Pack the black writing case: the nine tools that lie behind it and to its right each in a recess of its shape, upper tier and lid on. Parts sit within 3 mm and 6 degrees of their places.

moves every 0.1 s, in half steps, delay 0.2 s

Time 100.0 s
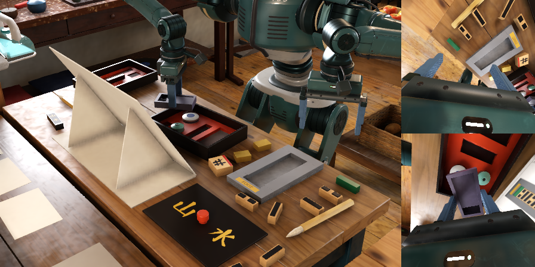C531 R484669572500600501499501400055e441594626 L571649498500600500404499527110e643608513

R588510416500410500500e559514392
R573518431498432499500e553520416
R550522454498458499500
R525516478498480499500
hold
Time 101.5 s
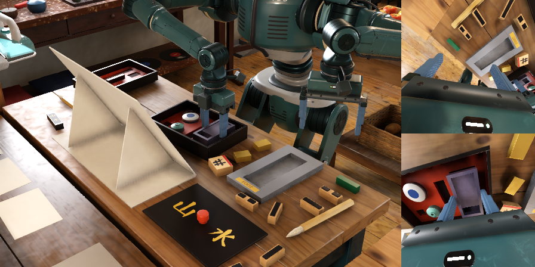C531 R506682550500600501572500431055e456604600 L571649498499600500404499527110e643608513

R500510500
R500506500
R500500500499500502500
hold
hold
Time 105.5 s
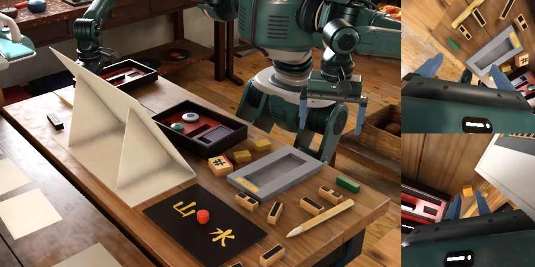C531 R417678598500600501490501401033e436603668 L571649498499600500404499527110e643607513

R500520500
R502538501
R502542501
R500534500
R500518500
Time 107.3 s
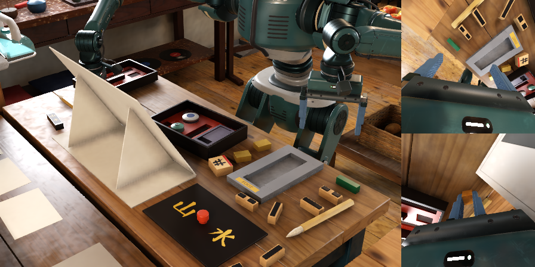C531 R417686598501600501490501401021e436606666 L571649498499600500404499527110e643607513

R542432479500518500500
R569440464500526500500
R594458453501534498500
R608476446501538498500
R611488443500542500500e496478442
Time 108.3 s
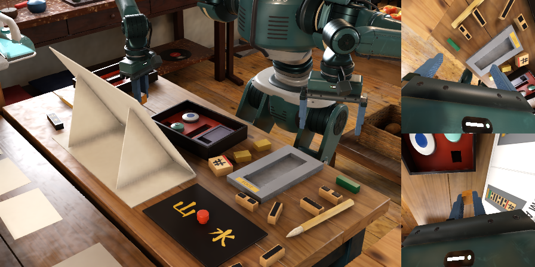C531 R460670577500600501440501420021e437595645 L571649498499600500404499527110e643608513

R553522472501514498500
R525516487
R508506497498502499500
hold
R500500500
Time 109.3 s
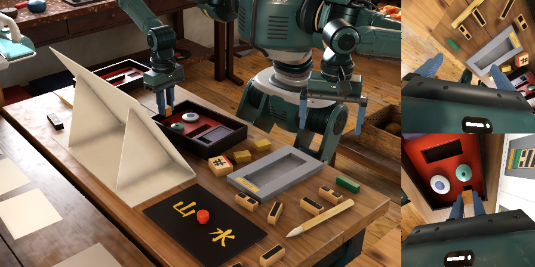C531 R473677571501600501431501428021e438598633 L571649498499600500404499527110e643608513

R498528499
R499520502
R500514500
R500512500
hold
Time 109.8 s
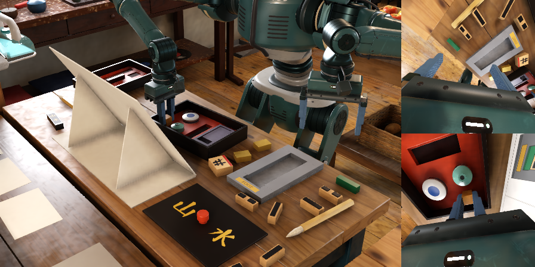C531 R473684571500600501430501429021e438601631 L571649498499600500404499527110e643607513

hold
hold
R500500500500500500511
hold
hold
hold
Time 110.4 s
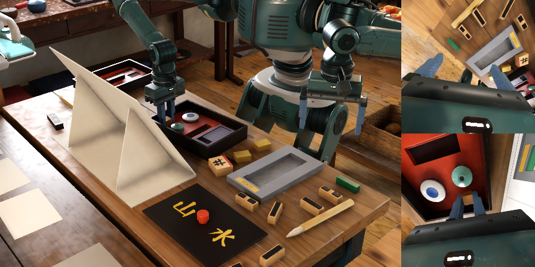C531 R473684571500600501430501429027e438601631 L571649498499600500404499527110e643607513

R500490500
R500468500
R498450506500500500510
R490440518
R474450541501504498500
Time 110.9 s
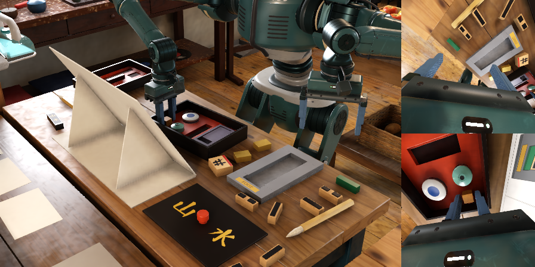C531 R473682571500600501430501429032e438600632 L571649498499600500404499527110e643607513

R451472570501512498500e489486593
R428492587500536500500e491500613
R415498588500570500500e498506623
R412500580500596500500
R416500571500604500500
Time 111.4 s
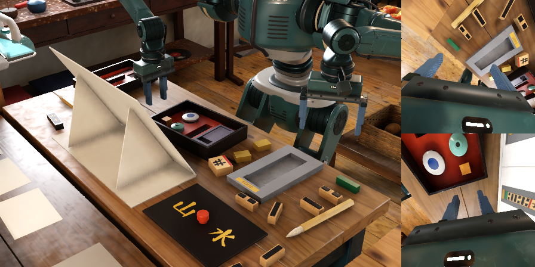C531 R461672586501600501418501443042e436596657 L571648498499600500404499527110e643608513

R420500560502606501500
R421502547502606501500
R421502532502606501500e508504532
R418500520500606500500e505500515
R416498504499606502500e499494493
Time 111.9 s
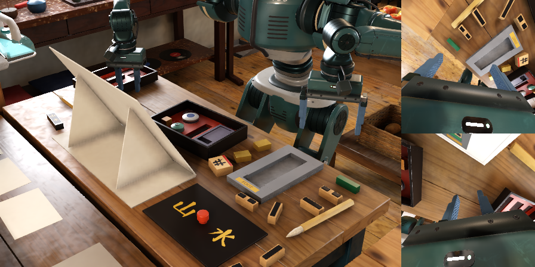C531 R441672601501600500403501524042e438600674 L571648498499600500404499527110e643608513

R417500491501606503500
R422500478502604501500
R426500469500600500500
R436500466499588502500
R450500470499570502500
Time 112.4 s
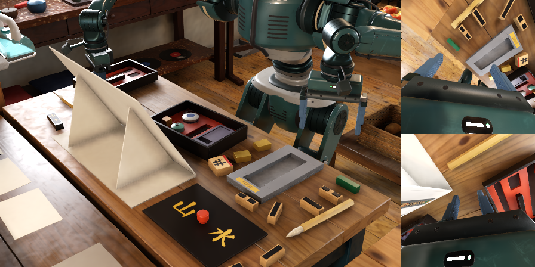C531 R419672601501600501465500594042e438599671 L571649498499600500404499527110e643607513

R455500468499564502500
R448502463500572500500e494496441
R435506453500582500500
R422512443499590502500
R424524444499586502500
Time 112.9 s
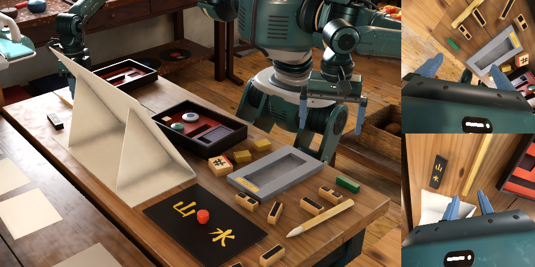C531 R405672592501600501534499594042e436599658 L572648498499600500404499527110e643607513

R440538457499566502500
R463538474500542500500
R485522489
hold
R499500502
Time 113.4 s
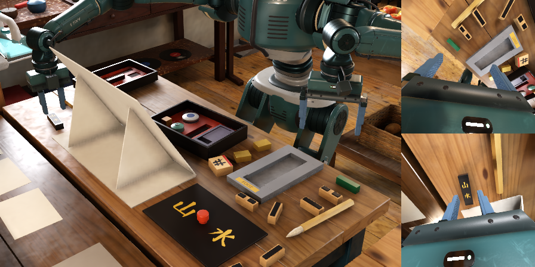C531 R388679580500600501584499554042e437606635 L571649498499600500404499527110e643607513

hold
R498508499
R500522500
R502532501
R501532503
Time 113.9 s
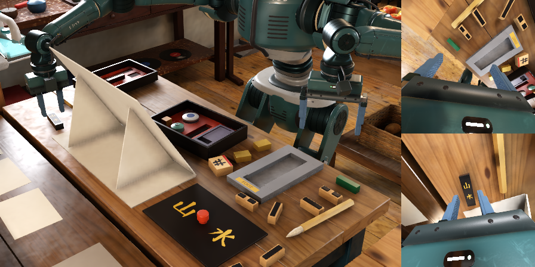C531 R388680580500600500585500553042e437607634 L571649498499600500404499527110e643607513

R500522500
hold
hold
R500500500499500502460
R500500500500500500460
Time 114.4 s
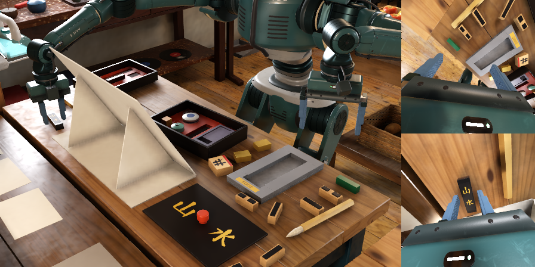C531 R388686580500600500585500553042e437611633 L571649498499600500404499527110e643607513

R499500502502500501462
R500500500
R500500500500500500500
hold
hold
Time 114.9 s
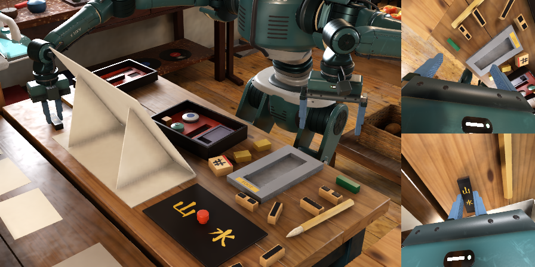C531 R388686580499600501585500553023e437610633 L571649498499600500404499527110e643607513

hold
R500480500
R501458503
R505432515
R509422536
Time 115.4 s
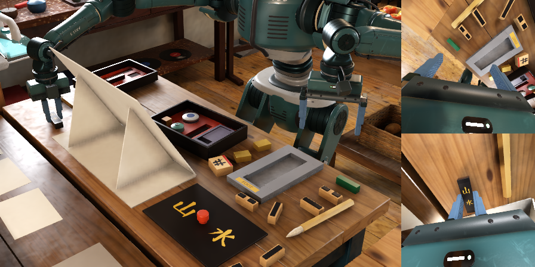C531 R388684580500600501585500553023e437610633 L571649498499600500404499527110e643607513

R519436569
R530462593
R551486585501492498500e506472613
R572496555501484498500
R597500511501468498500
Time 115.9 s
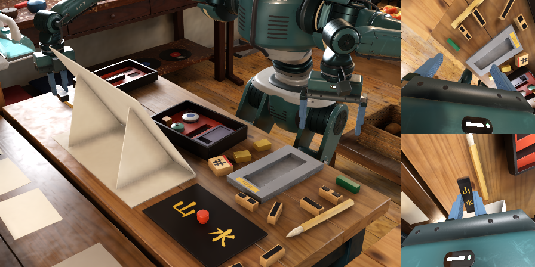C531 R393669596499600500584500554023e435599652 L571648498499600500404499527110e643607513

R617500476501454498500
R625502455501442498500
R625500446500436500500
R623500441500430500500e497486462
R623500441501426498500e497484446
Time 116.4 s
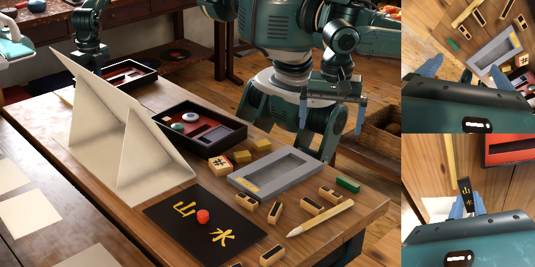C531 R424669593500600500554500584023e437596664 L571649498499600500404499527110e643607513

R624500442501424498500e498484438
R624502444501422498500e500486433
R621502445499424497500e505488422
R622500443499426497500
R622500443500430500500
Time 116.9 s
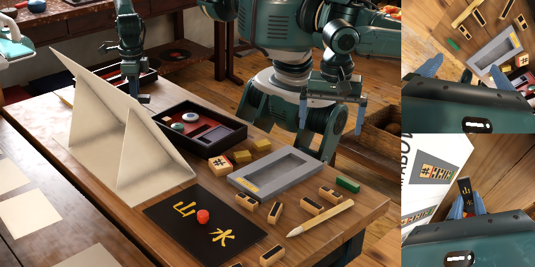C531 R453669580500600501495499600023e437592651 L571649498500600500404499527110e643607513

R621502445500434500500
R618506446501440498500
R611512447499448497500
R588520457498464499500
R560524471498478499500
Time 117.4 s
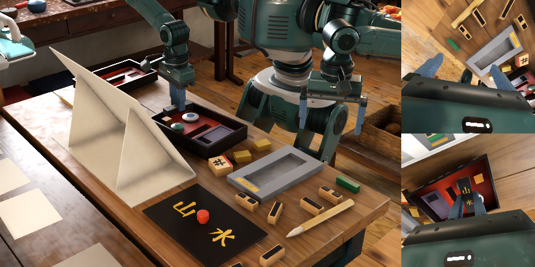C531 R485670566500600502439499579023e442591626 L571648498500600500404499527110e643608513

R530516486e517502470
Re506496492
R500500500500500500500
hold
R500502500
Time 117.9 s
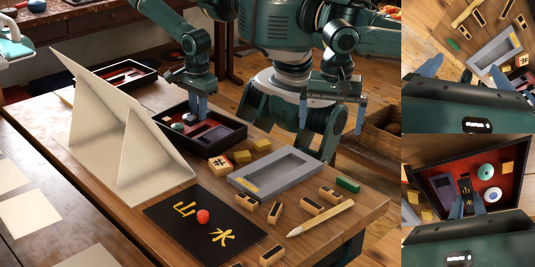C531 R496674561501600501428500570023e448593613 L571648498499600500404499527110e643608513

R500514500
R500530500500498500500
R500538500
R500538500
R500528500
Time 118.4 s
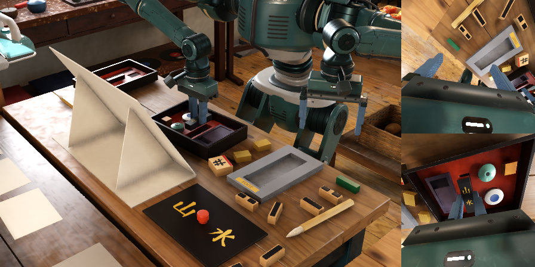C531 R496678561501600501427500569023e448595612 L571649498499600500404499527110e643607513

R500518500
R500512500
R500512500
R500508500
hold
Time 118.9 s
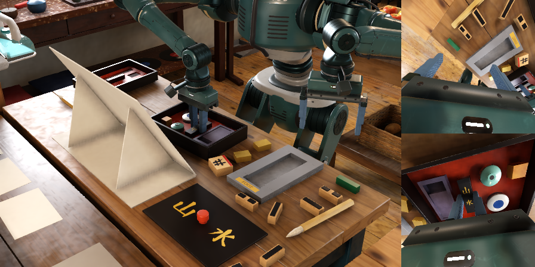C531 R496684561501600501427500569023e448599610 L571649498499600500404499527110e643607513

hold
R500502500500500500511
hold
hold
hold
R500490500
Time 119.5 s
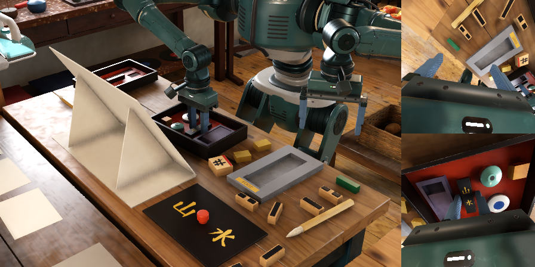C531 R496685561501600501427500569034e448599610 L571649498499600500404499527110e643607513

R500472500
R497456503
R494446508
R480448526500500500497
R456460553
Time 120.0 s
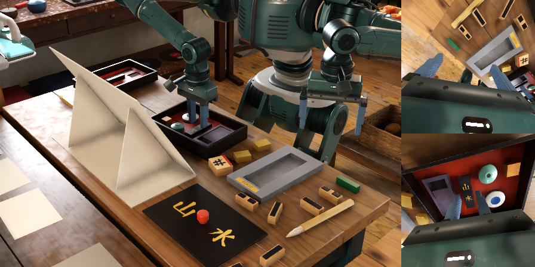C531 R495678561501600501427500569034e448596612 L571649498499600500404499527110e643607513

R435474577500502500500e462478599
R424486592
R421492599
R419498600
R419500600502502501500
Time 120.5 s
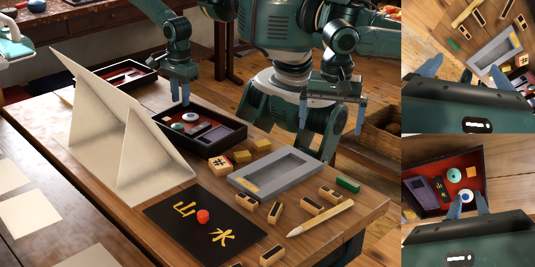C531 R481670578501600500428500569031e440591632 L571649498499600500404499527110e643608513

R419500600e503518647
R419500600502502501500e517526644
R419502600e530536641
R416502601502502501500e542546633
R416500601e553550622
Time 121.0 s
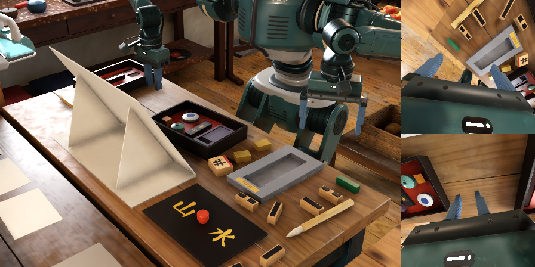C531 R460670604501600500429501570031e438596670 L571649498499600500404499527110e643608513

R416500601502502501500
R417502599
R417504599502502501500
R418510598
R429516585
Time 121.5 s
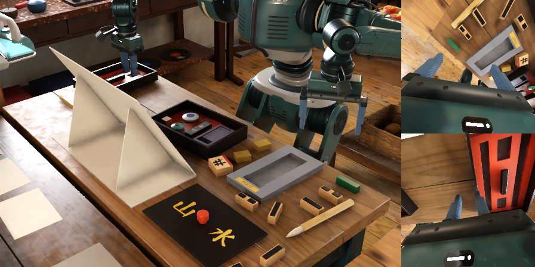C531 R438670629501600499430501571031e452609701 L571649498499600500404499527110e643608513

R447522564
R467520538
R484512517
hold
hold
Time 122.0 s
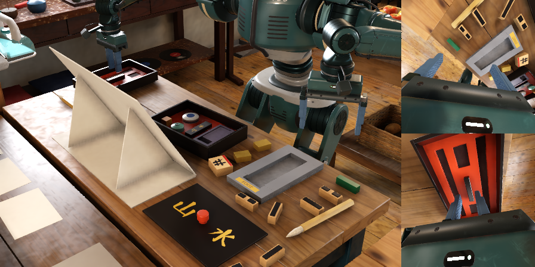C531 R425674646501600500430501571031e461616711 L571648498499600500404499527110e643608513

hold
R500524500
R500546500
R500550500
R500538500
R500520500
